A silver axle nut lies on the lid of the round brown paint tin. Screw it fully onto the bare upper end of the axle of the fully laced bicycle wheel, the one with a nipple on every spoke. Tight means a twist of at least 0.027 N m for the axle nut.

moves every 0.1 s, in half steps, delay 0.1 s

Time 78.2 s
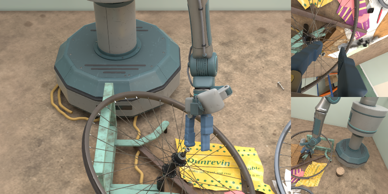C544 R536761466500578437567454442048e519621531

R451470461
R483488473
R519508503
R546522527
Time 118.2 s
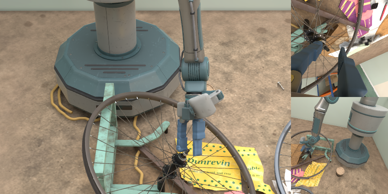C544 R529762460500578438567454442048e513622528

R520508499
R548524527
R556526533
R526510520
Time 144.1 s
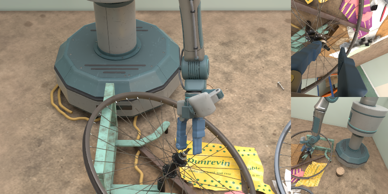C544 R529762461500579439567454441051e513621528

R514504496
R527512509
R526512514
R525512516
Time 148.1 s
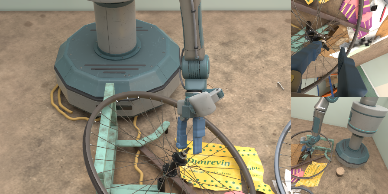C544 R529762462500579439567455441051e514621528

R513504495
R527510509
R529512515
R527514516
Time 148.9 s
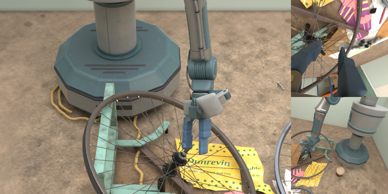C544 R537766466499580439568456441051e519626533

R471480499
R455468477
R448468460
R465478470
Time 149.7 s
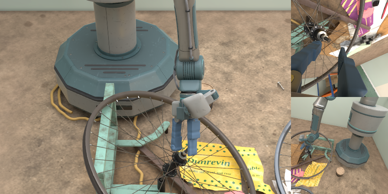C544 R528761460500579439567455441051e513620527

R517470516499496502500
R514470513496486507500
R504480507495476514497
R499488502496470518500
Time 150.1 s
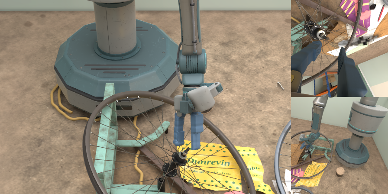C544 R530756463502578437575457449051e515614527

R497490497494468518496
R495494497494468516500
R495496497494468516500
R498498499494468518500
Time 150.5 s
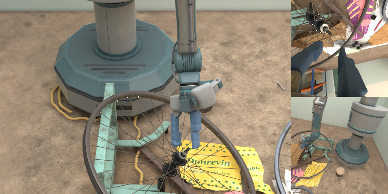C544 R529755462507576435590467471047e513614525

R498500501496466518497
R498500501496466516500
R496500501493468514500
R499500502492468517500
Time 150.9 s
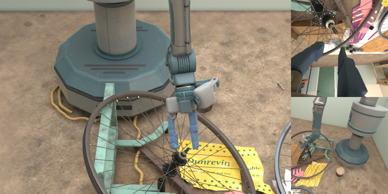C544 R529756462514575435597478496044e510615524

R499500504494466516500
R499502504493466514500
R500502506493466514496
R500502508493466514500
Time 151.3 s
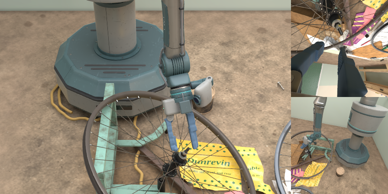C544 R529757463522574436597490521042e507616523

R500500508491466515497
R501502510491468515500
R501502512493468512500
R502502514493466512500
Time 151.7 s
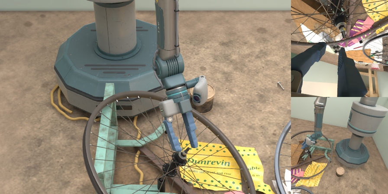C544 R529757465529573438589502545039e503617522

R502502516491466513497
R504502515491466513500
R503502518491466513500
R503502520490464511500
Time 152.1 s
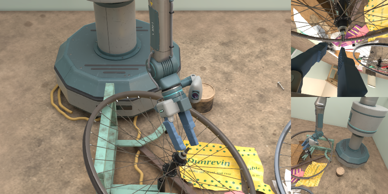C544 R530759468538572442574514566036e500618520

R506502521492464508497
R511500518493464506500
R519498518494464502500
R525494516499464496500
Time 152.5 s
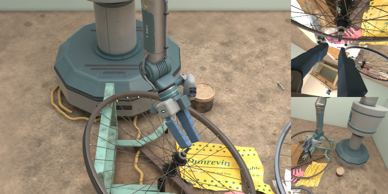C544 R533759472549571450552522582033e496619519

R526492514504464493500
R521492511508464492500
R515496511511466495500
R504496507514470498500
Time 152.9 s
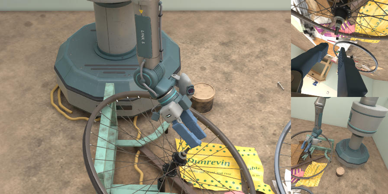C544 R538759475563571468530516594033e491621518

R491500504513472503500
R476504502512474507500
R467506500511476512497
R468504498507482513500
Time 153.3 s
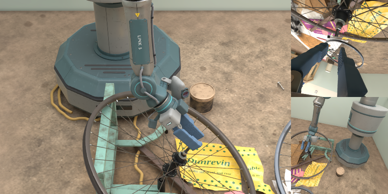C544 R534760475564576487511508599033e485622517

R475502498504490509500
R485500498502496506500
hold
R501498502
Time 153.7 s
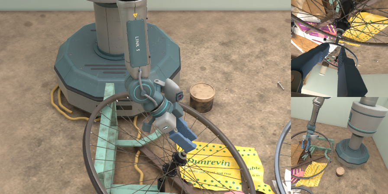C544 R530761474561579492506506600030e483623517

hold
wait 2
R496512499
R493528496
R490536494
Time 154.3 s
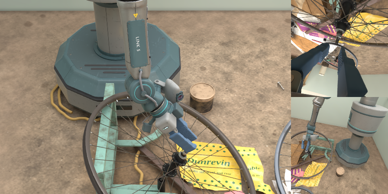C544 R530763474561579492505506600030e483627518

R492532494500500500500
R495520497
hold
hold
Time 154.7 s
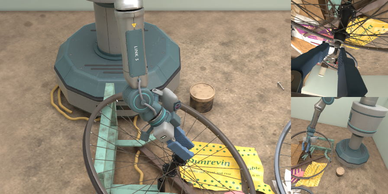C544 R528769473561579493505505600030e481634521

hold
R500500500500498500494
R501500498502496499492
R501500498502496499500
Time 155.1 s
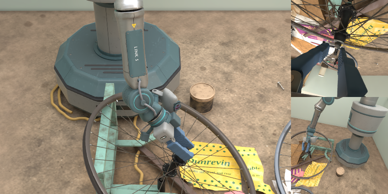C544 R529770473561579493504505600030e481635522

R501496496
hold
hold
R499498502500500500486
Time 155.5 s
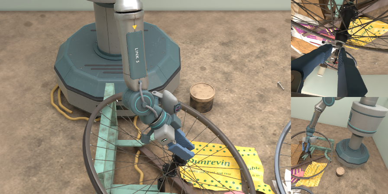C544 R529770472561579495503504600022e481636522

hold
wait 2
R500496500
hold
hold
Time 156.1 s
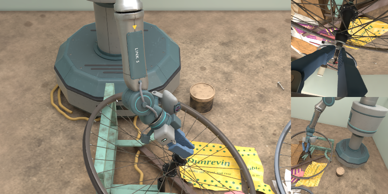C544 R529770472561579495503504600013e481636522

R498498501
R498500501
R498502501498504501500
R498502501496508499500
R498504501492514500500
R498504499489518499500
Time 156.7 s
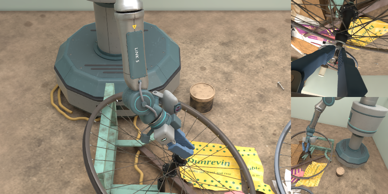C544 R529770471561579490507507600013e481635521

R498504501490520501500
R498504501490520501500
R500504500492518500500
R499504498492518500500
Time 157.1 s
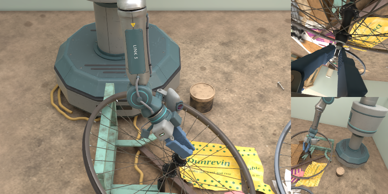C544 R529770471559577475521515596013e484631520

R499502498491516498500
R498504501492516500500
hold
hold
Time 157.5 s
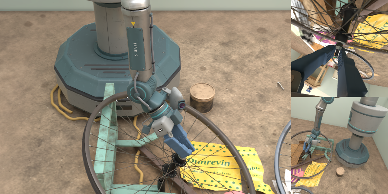C544 R529770470555575464532521592013e487631521

hold
R499500502
R501498502500500500510
hold
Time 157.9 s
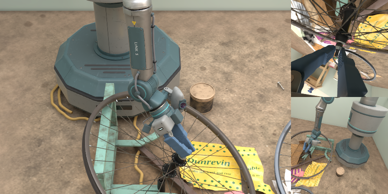C544 R529770470555575464533521592014e487630521

hold
R501496502
R501496502500500500507
R501496504
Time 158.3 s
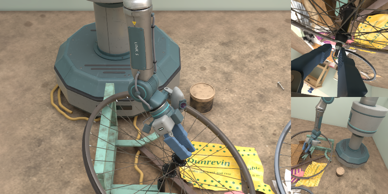C544 R529770470555575464533521592030e487630521

R502496508
hold
hold
R500498500
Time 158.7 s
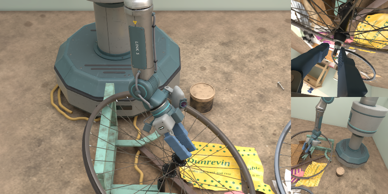C544 R529770471555575464533521592031e487630521

hold
R500496500499500498493
R499496498502498499500
R498496499502496499491
